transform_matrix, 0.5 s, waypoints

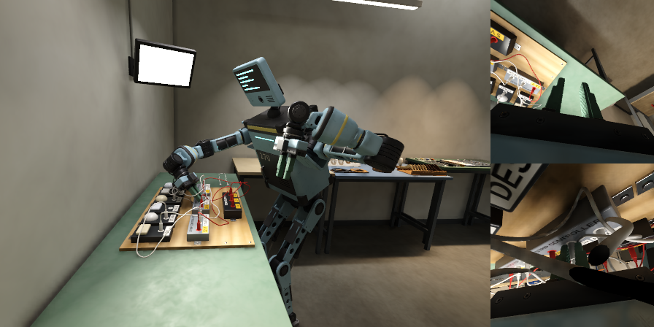R 518 34 49, -44 57 -70, -79 -61 0, 11. L 367 418 244, 21 1 -98, -3 100 0, 27. Base. Camera 880 1024 443, -50 -84 -21, -86 50 5
right matrix: 0.421 -0.794 -0.438 0.518 -0.554 -0.608 0.569 0.034 -0.718 0.003 -0.696 0.049; gripper: 0.011
left matrix: -0.978 -0.026 0.205 0.367 -0.026 1.000 0.006 0.418 -0.205 0.001 -0.979 0.244; gripper: 0.027
base: 0.000 0.000 0.000

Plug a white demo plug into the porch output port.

right matrix: 0.421 -0.794 -0.438 0.518 -0.554 -0.607 0.570 0.034 -0.719 0.003 -0.695 0.049; gripper: 0.027
left matrix: -0.979 -0.027 0.205 0.367 -0.026 1.000 0.006 0.418 -0.205 0.001 -0.979 0.244
